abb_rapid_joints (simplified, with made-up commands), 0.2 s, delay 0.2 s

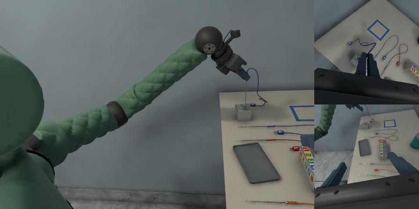R joints 58 70 -25 136 -78 68 6, 570 -240 296, 44 68 -59, 84 -54 1, 110. L joints 61 37 -37 111 -128 94 34, 852 189 188, 62 -21 -75, -27 -96 4, 5. Torso joints 482. Camera 117 -390 608, 46 75 -48, 81 -58 -12
T_ROB_R: MoveAbsJ [57.9,69.9,-24.9,135.6,-78.3,67.8,6.1], v10, fine, tool0;
T_ROB_R: g_MoveTo 110.0;
T_ROB_L: MoveAbsJ [61.3,36.9,-36.9,110.7,-128.2,94.3,33.7], v10, fine, tool0;
T_ROB_L: g_MoveTo 5.4;
Set_torso [482.0];

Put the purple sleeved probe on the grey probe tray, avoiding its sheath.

T_ROB_R: MoveAbsJ [57.9,69.8,-24.9,135.6,-78.4,67.8,6.2], v10, fine, tool0;
T_ROB_L: MoveAbsJ [65.8,35.1,-40.9,109.4,-119.6,103.2,51.0], v150, fine, tool0;
T_ROB_L: g_MoveTo 5.5;
